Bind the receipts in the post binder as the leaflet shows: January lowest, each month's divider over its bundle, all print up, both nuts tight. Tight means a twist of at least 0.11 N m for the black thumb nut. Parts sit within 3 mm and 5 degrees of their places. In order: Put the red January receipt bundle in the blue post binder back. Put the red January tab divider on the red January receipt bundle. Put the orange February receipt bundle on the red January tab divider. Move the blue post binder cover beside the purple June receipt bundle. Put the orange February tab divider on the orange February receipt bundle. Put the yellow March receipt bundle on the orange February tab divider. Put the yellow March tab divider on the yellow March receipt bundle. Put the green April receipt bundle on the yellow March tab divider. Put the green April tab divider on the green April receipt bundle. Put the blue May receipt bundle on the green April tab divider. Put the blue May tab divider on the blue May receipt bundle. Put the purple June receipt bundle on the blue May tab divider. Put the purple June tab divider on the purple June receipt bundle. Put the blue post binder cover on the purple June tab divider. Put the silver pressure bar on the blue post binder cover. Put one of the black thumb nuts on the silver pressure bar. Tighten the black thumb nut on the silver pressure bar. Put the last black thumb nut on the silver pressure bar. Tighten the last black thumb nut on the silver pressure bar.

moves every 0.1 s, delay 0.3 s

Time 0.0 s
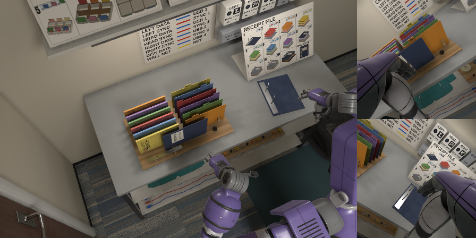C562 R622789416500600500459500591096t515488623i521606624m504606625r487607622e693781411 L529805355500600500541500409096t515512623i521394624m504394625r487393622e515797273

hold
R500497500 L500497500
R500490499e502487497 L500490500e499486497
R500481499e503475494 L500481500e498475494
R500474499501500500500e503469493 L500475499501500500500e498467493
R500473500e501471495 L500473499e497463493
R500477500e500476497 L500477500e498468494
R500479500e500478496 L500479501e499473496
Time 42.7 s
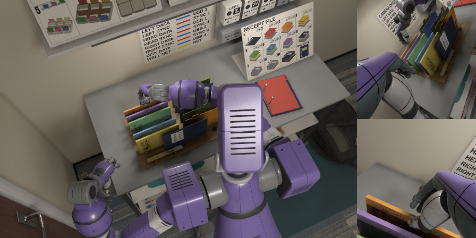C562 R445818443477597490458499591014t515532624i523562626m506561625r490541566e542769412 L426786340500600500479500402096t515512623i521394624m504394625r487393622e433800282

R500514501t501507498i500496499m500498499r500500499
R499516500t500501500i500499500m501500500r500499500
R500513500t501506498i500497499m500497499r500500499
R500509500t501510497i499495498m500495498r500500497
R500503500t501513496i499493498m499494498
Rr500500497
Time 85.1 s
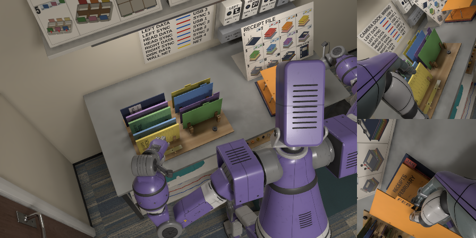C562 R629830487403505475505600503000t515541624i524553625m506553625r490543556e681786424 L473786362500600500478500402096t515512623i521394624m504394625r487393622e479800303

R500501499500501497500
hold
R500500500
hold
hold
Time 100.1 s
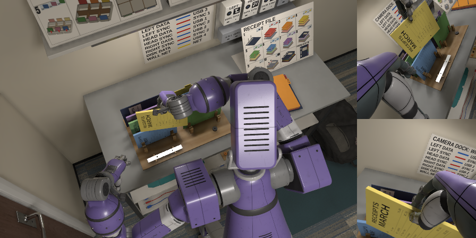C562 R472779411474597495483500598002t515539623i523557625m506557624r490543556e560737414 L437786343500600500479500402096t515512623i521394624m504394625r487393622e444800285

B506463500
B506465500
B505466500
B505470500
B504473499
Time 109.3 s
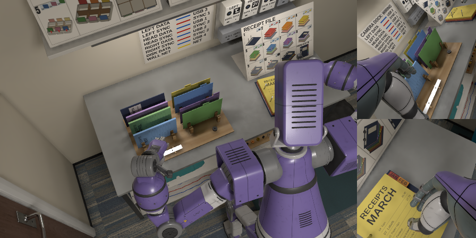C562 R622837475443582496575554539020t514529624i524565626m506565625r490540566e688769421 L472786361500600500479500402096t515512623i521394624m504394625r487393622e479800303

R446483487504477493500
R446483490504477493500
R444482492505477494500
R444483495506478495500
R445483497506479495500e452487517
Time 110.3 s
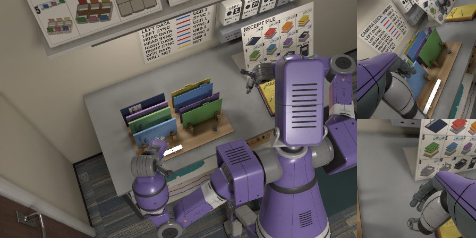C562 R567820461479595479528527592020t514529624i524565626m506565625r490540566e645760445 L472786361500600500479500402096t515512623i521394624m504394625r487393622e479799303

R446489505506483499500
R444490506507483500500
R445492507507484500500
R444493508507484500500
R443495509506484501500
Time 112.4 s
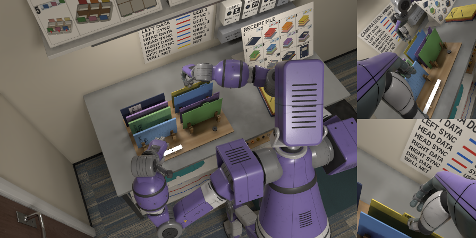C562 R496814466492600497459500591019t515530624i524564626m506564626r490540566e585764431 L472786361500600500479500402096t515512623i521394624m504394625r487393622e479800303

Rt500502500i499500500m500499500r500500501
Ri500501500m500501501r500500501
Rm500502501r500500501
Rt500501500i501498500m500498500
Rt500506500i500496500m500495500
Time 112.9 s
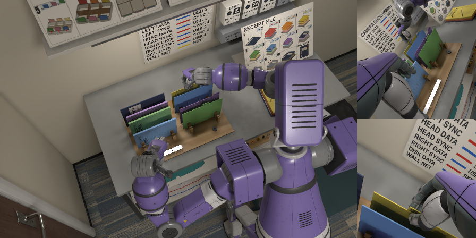C562 R497820466492600497459500591003t516538623i523556625m506557624r490540565e585766431 L472786361500600500479500402096t515512623i521394624m504394625r487393622e479800303

Ri500495500m500495500
Rt500505500i500495500m500495500
Rt500502500m500499500
Rt501507497i499498499m500497498r500500499
R500498500t501514495i498496498m500495497r500500497
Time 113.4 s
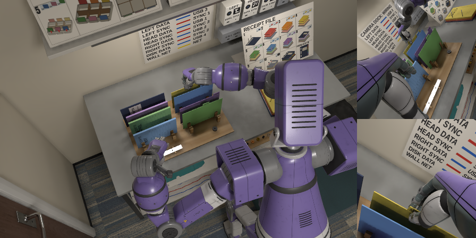C562 R497820466492600497459500591001t515539625i524555625m506555626r490540566e585766431 L472786361500600500479500402096t515512623i521394624m504394625r487393622e479800303

R500488500t502518493i498494497m499493496
R500475500t502516494r500500497
R500462500i499493497m499492496r500500497
R500455500
R500450500r500500497
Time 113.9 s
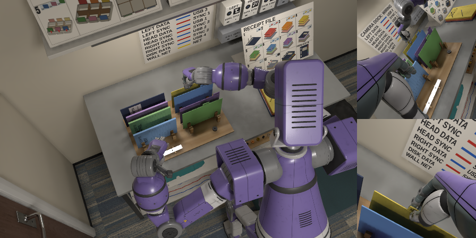C562 R497818466492600497459500591000t515541624i523554625m506554625r490540564e585765431 L472786361500600500479500402096t515512623i521394624m504394625r487393622e479800303

R500448500
R500446500r500501497
R502447500499500500500
R513455498497503499500
R526465496495506498500r500501498e517476503
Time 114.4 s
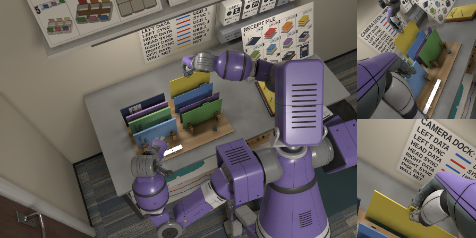C562 R497794466492600497459500591000t515541624i524553625m506554625r490540560e585753430 L472786361500600500479500402096t515512623i521394624m504394625r487393622e479800303

R541481495493509497500e532480513
R551494495491511497500
R555501494489512497500
R554504493488512497500
R554505492488512497500
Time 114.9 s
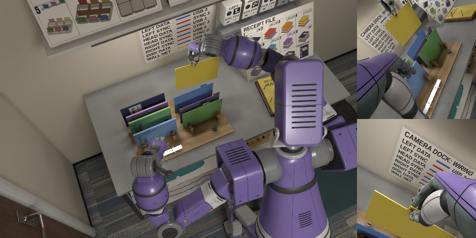C562 R507774465494599491466506594000t515541624i524553625m506554625r490542556e591740430 L472786361500600500479500402096t515512623i521394624m504394625r487393622e479800303

R554507491488513497500
R554509492487513498500
R554511492487513499500
R554515492486514499500
R553519492486515500500
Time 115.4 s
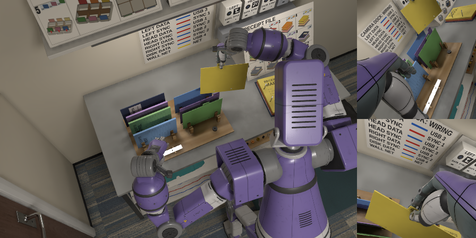C562 R536775461495596473488526596000t515541624i524553625m506554625r490542556e615739440 L472786361500600500479500402096t515512623i521394624m504394625r487393622e479800303

R551523492486515501500
R550526493486515501500
R550528494485515502500
R549530495485516504500e549522489
R546530497486516505500e547520485
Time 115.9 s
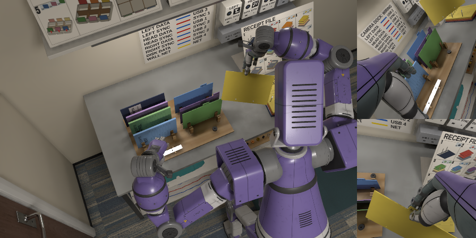C562 R563782457485588454512548587000t515541624i524553625m506554625r490542556e640747443 L472786361500600500479500402096t515512623i521394624m504394625r487393622e479800303

R543529499486516505500
R539528501487515506500
R537527503488515507500
R536525506489515507500
R534523508489515507500
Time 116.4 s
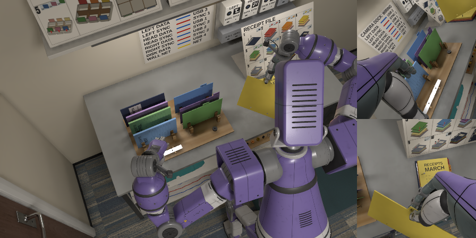C562 R587797456464572440530569565000t515541624i524553625m506554625r490542556e665758438 L472786361500600500479500402096t515512623i521394624m504394625r487393622e479800303

R532523510490515508500
R531522513491515509500
R530520515491515509500
R529519517492515510500
R528518520493515510500
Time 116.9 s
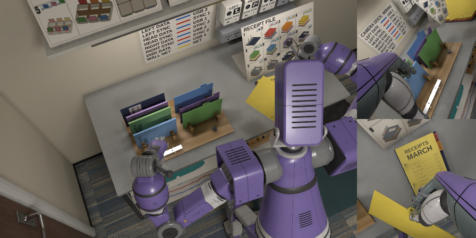C562 R604810460439553441535585540000t515541624i524553625m506554625r490542556e682767428 L472786361500600500479500402096t515512623i521394624m504394625r487393622e479800303

R528517522494515510500
R527516523494514510500
R527515524495514510500
R527514526496514510500
R525514526497513510500
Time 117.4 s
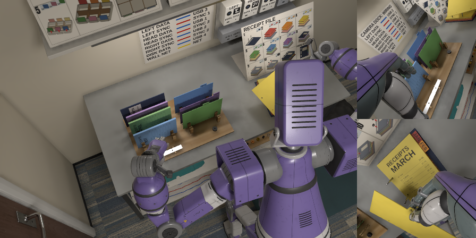C562 R619819471417531454526595517000t515541624i524553625m506554625r490542556e688773421 L472786361500600500479500402096t515512623i521394624m504394625r487393622e479800303

R518516520498510508500
R512518512498507505500
R506513506
hold
R500500500
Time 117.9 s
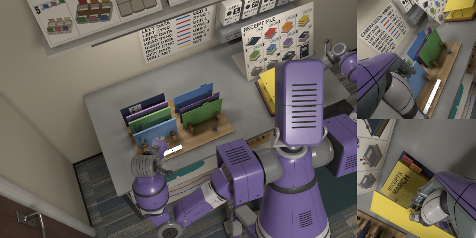C562 R631826485404512473511599505000t515541624i524553625m506554625r490542556e685778423 L472786361500600500479500402096t515512623i521394624m504394625r487393622e479800303

hold
hold
R500502500499500501500
R500504500499500502500
R500505500499500503500
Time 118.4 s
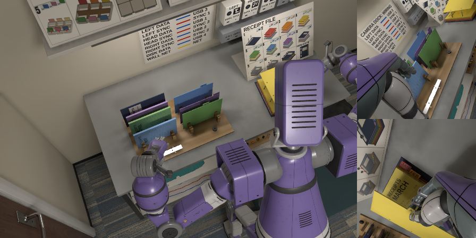C562 R632829486403510476510599504000t515541624i524553625m506554625r490542556e684780423 L472786361500600500479500402096t515512623i521394624m504394625r487393622e479800303

R500505500499501502500
R499505499499501502500
R500505499499500502500
R500506500
R500507500
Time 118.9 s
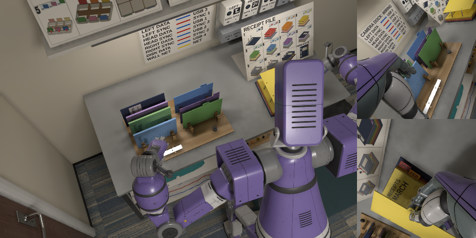C562 R632831486403507476507600502000t515541624i524553625m506554625r490542556e683782424 L472786361500600500479500402096t515512623i521394624m504394625r487393622e479800303

R500507500
R500507500
hold
R500502500
R500500500
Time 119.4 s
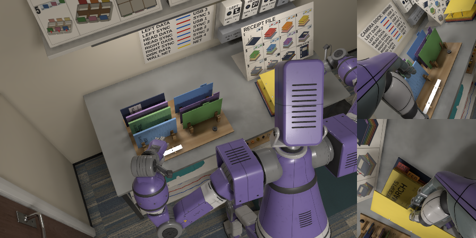C562 R632834486403505476505600501000t515541624i524553625m506554625r490542556e681784425 L472786361500600500479500402096t515512623i521394624m504394625r487393622e479800303

hold
R500500500t501512496i498495498m500494498r500501500
R499502500501500496500t500504499i499498499m500498499r500501500
R498503500502500491500t500499500i500501500m500501500r500499500
R497504499503500487500t500499500r500499500
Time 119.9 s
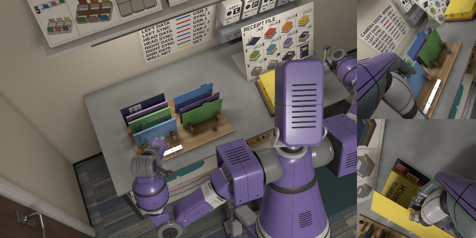C562 R632835486403505476505600501000t515541624i524553625m506554625r490542556e681784425 L472786361500600500479500402096t515512623i521394624m504394625r487393622e479800303

R497506499504501485500t500499500i501502500m500502500
R496507499504500484500t500498500i500503500m500502500
R497507499504500484500t500494500i500506500m500506500r500500502e504488500
R496507499504500484500i500506501r500499505
R496506499504500484500m500504500r500498506
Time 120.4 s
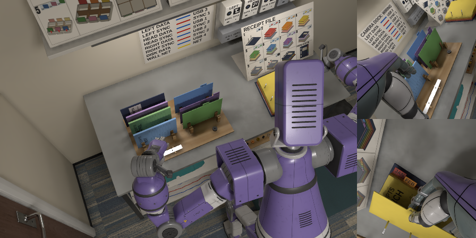C562 R631839486406526478525597507002t515539625i524555625m506556625r490542556e684781423 L472786361500600500479500402096t515512623i521394624m504394625r487393622e479800303

R495507498504500484500i500502500r500498506
R495506499504500484500r500499505
R495507499504500484500
R496506499504500485500
R500505500503500488500
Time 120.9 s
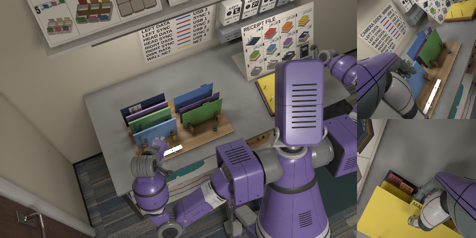C562 R630844485418553481551585514014t515533625i524562626m506562626r490540563e685776423 L472786361500600500479500402096t515512623i521394624m504394625r487393622e479800303

R506503502502500491500r500500501
R511502503501500494500
R514500503
R515496504501500497500
R513491503501500495500
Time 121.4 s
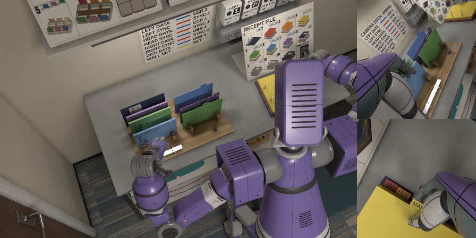C562 R631847486431571485569570520014t515533625i524562625m506562625r490540566e684775425 L472786361500600500479500402096t515512623i521394624m504394625r487393622e479800303

R504481500502498492500
R491472495504494489500i500499500
R474468490506487489500
R460470486506480490500
R453473485507478491500e486488514
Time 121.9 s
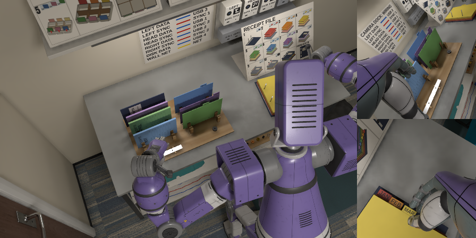C562 R636841487439578486574563523014t515533625i524562625m506562626r490540566e685773424 L472786361500600500479500402096t515512623i521394624m504394625r487393622e479800303

R450472486507477492500
R449471488508478493500
R450473490508480494500
R450473491508480496500
R452475492507481496500
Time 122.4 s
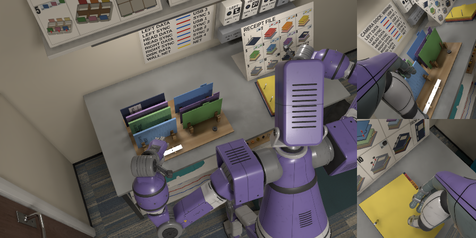C562 R615826479460589479569544557013t515533625i524561625m506562626r490540566e679767429 L472786361500600500479500402096t515512623i521394624m504394625r487393622e479799303

R458479494506484497500
R469485496505489498500e481490510
R484492497503494499500
R495497499
hold
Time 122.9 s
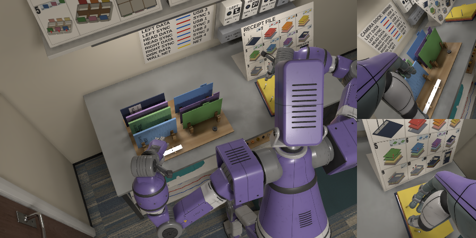C562 R591813474473595481548530582013t515533625i524561625m506562626r490540566e665762438 L472786361500600500479500402096t515512623i521394624m504394625r487393622e479799303

hold
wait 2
B500502500
B499505500
B498511500
B498516500
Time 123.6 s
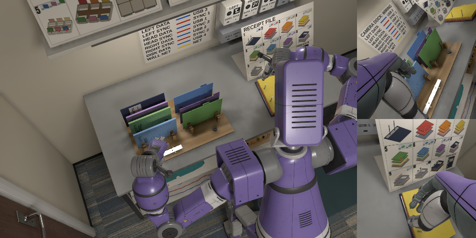C562 R588812473474595482546528584013t515533625i524561625m506562626r490540566e662760439 L472786361500600500479500402096t515512623i521394624m504394625r487393622e479800303

B497522500
B497526501
B496530501
B496533500
B495535500
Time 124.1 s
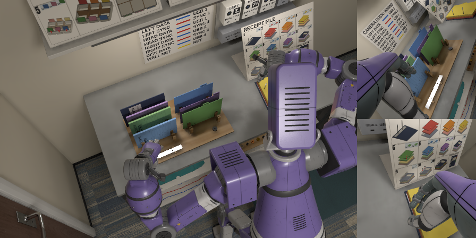C562 R582812470474595482546528584013t515533625i524561625m506562626r490540566e656760437 L465786358500600500479500402096t515512623i521394624m504394625r487393622e473800300

B495537500
B495537501
B495536501
B495535501
B496533500
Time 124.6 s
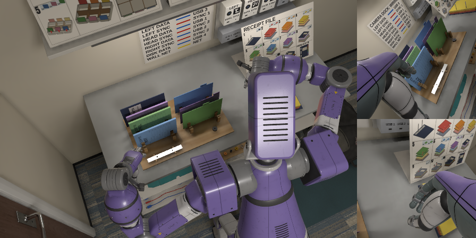C562 R564812462474595482546528584013t515533625i524561625m506562626r490540566e640760429 L448786350500600500479500402096t515512623i521394624m504394625r487393622e457800292

B496530500
B497526500
B497522500
B498517500
B498512500
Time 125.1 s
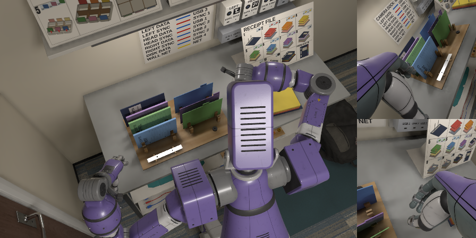C562 R548812454475595482546528584013t515533625i524561625m506562626r490540566e623760421 L432786342500600500479500402096t515512623i521394624m504394625r487393622e441800284

B499506500
hold
hold
R487498499502495500500
R471495496505490499500
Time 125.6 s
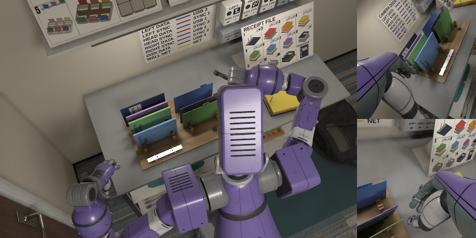C562 R542812451475595482546528584013t515533625i524561625m506562625r490540566e616760418 L426786339500600500479500402096t515512623i521394624m504394625r487393622e433800280

R456495494507486498500
R449498493508484499500
R446501492508483500500
R446502491508483500500
R446502490508483501500
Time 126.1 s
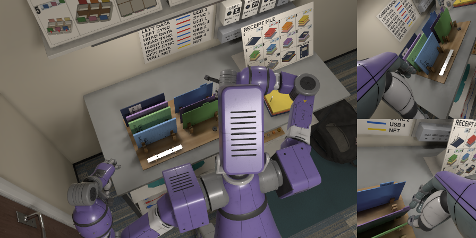C562 R529810449479597486532521592013t515533625i524561625m506562626r490540566e608759421 L426786339500600500479500402096t515512623i521394624m504394625r487393622e433800280

R445503490508484502500
R445503489508484502500e460498502
R445502488508484502500e460499500
R445500487508485503500
R446501486507486504500
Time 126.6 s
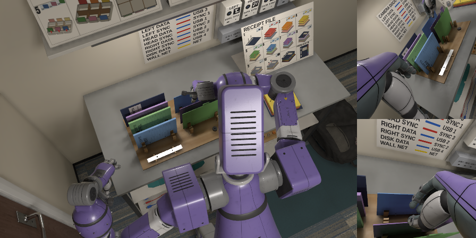C562 R500812443480598493502507600013t515533625i524561625m506562626r490540566e587760424 L426786339500600500479500402096t515512623i521394624m504394625r487393622e433800280

R447501485506486504500
R447500484506485504500
R447501482506485504500
R451503482506487504500
R465511487504491504500
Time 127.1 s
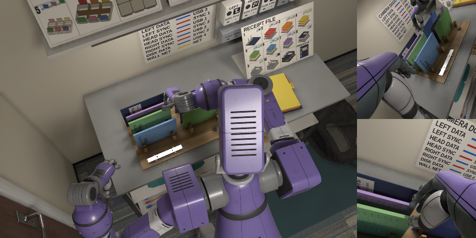C562 R472812435476597499475495597013t515533625i524561625m506562625r490540566e566761422 L426786339500600500479500402096t515512623i521394624m504394625r487393622e433800280

R481517493502495503500e487518495
R493514498e495515498
R498506500500499501500e499507500
hold
hold
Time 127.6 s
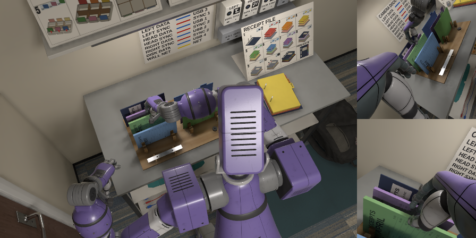C562 R453817427471596501459487590013t515533625i524561625m506562625r490540566e552766417 L426786339500600500479500402096t515512623i521394624m504394625r487393622e433799280

R500506501t500501500i500498500m500498500e499510499
R500513501e502519499
R500516500e500519498
R500514500501500500500
R500509500
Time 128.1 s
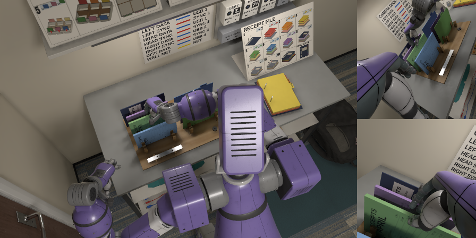C562 R453819427471596501459486590012t515533625i524560625m506561626r490540566e552769417 L426786339500600500479500402096t515512623i521394624m504394625r487393622e433800280

hold
hold
Rt500504499i500497500m500501500
Rt500506499i500495500
Rt500506500
Rt500500499i499499500
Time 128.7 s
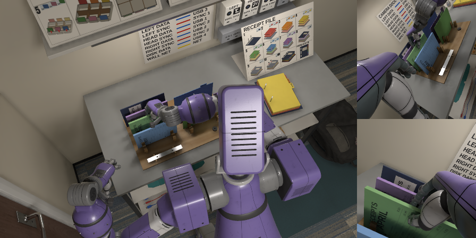C562 R453824427471596502459485590010t515534625i524559625m506558625r490540566e552775416 L427786339500600500479500402096t515512623i521394624m504394625r487393622e433800280

Rt501510497i498495498m500496499r500501499
Rt502520491i497489495m500492496r500500497
Rt503527488i497486494m499489495
Rr500500497
R500498500499500500500i497486494m499489495r500500497
R499486501496500499500r500500497
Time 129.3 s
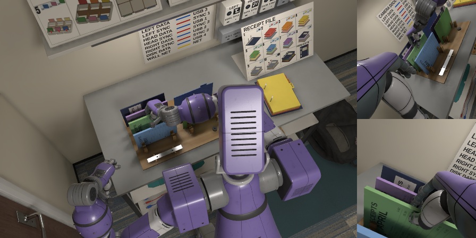C562 R453824427471596502459485590003t515538624i524557625m506556624r490540565e552775416 L426786339500600500479500402096t515512623i521394624m504394625r487393622e433800280

R499471503493500497500r500500497
R499458502492500496500
R499449501492501497500r500501497
R499444501495503498500e494464497
R500443501498506499500e492457494
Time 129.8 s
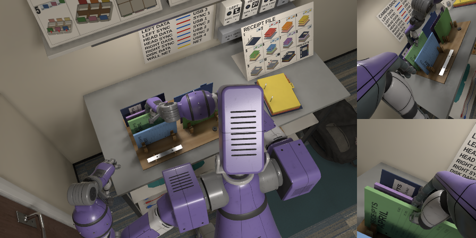C562 R453819428473596497458491591002t515539624i523556625m506556624r490540560e552771416 L426786339500600500479500402096t515512623i521394624m504394625r487393622e433800280

R500441500499509500500r500501498e492453491
R500444499500511500500e491455486
R500456499500513500500
R500468499500513500500m499489494r500502499
R501484499500509500500
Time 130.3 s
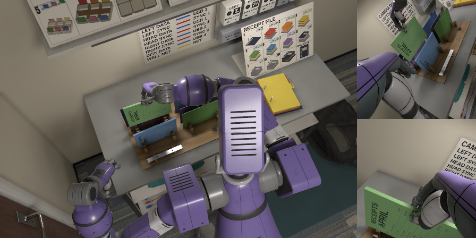C562 R452790428475597491466500594002t515539624i523556625m506556624r490541557e549751414 L426786339500600500479500402096t515512623i521394624m504394625r487393622e433799280

hold
hold
hold
hold
hold
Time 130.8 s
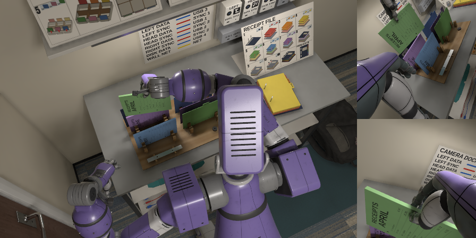C562 R453776428474597496483500599002t515539624i522556625m506556624r490544555e545741408 L426786339500600500479500402096t515512623i521394624m504394625r487393622e433800280

hold
B500496500
B501489500
R501499501 B502483500
B503478500
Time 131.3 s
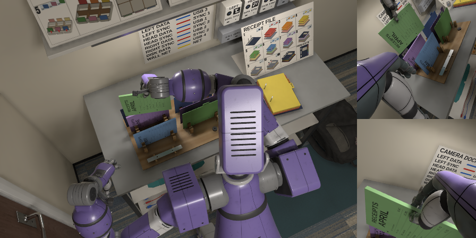C562 R453776428474597496483500599002t514539624i522556625m506556624r490544555e545741408 L426786339500600500479500402096t515512623i521394624m504394625r487393622e433800281

B503474500
B504470500
B504467500
B504465499
B504464499
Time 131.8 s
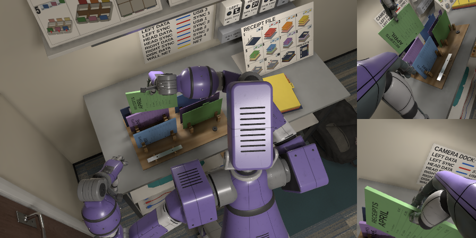C562 R461776432474597496483500599002t515539624i522556625m506556624r490544555e553741412 L435786343500600500479500402096t515512623i521394624m504394625r487393622e442800284

B505463500
B505464500
B504465500
Rt502525489i499487495 B503467500
B503470500
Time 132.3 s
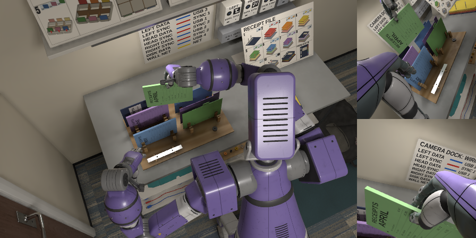C562 R478776440474597496483500599002t514539624i522556625m506556624r490544555e570741420 L452786351500600500479500402096t515512623i521394624m504394625r487393622e459800293

B503474500
B503478500
Ri497489495 B502484500
B501489500
hold
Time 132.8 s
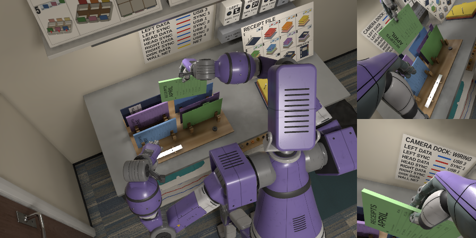C562 R494776447474597496483500599002t514538624i524555625m506556624r490544555e586741427 L468786358500600500479500402096t515512623i521394624m504394625r487393622e474800300

hold
hold
hold
hold
hold
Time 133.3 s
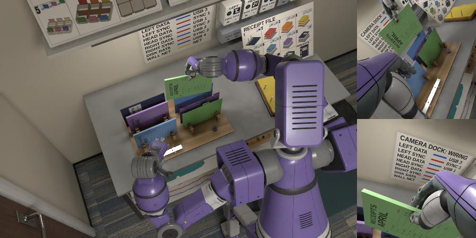C562 R499776449474597496483500599002t514538624i524555625m506556624r490544555e590741429 L472786360500600500479500402096t515512623i521394624m504394625r487393622e479800302

hold
Rt504525488
hold
hold
R514501500497503500500
R529502499493506500500e523495511
